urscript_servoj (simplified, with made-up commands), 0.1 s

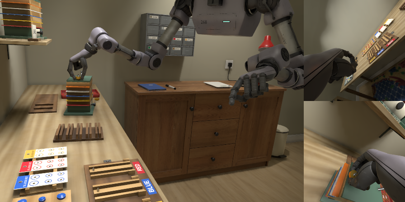R joints 23 14 89 -10 -83 39, 572 -426 193, 0 1 -100, 74 -67 -1, 21, tips 16 29 124, 22 63 125, 5 66 125, -12 41 57, -27 39 52. L joints -15 27 124 2 -48 3, 472 388 221, 43 30 -85, -90 25 -36, 0, tips 32 -78 94, 26 -110 121, 5 -40 64, -11 -38 59, -27 -36 54. Torso joints 613. Base. Camera 1123 659 396, -68 -69 -26, -72 69 5
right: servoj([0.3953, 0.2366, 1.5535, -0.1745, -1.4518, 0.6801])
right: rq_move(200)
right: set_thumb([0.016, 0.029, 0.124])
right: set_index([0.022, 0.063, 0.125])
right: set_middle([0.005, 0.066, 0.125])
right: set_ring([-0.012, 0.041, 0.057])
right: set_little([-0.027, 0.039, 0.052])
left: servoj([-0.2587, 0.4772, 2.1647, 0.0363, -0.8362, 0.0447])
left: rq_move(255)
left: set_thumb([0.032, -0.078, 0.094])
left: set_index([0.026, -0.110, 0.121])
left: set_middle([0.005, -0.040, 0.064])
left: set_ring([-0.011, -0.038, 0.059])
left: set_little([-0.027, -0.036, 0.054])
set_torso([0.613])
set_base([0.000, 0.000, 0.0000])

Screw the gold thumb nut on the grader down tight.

right: servoj([0.5080, 0.1389, 1.3601, -0.4636, -1.5955, 1.0865])
right: rq_move(239)
right: set_thumb([0.016, 0.042, 0.120])
right: set_index([0.021, 0.057, 0.123])
right: set_middle([0.005, 0.058, 0.123])
right: set_ring([-0.012, 0.042, 0.056])
left: servoj([-0.2591, 0.4775, 2.1645, 0.0383, -0.8349, 0.0450])
left: set_index([0.027, -0.110, 0.121])
left: set_middle([0.005, -0.040, 0.065])
set_base([0.000, 0.000, -0.0001])
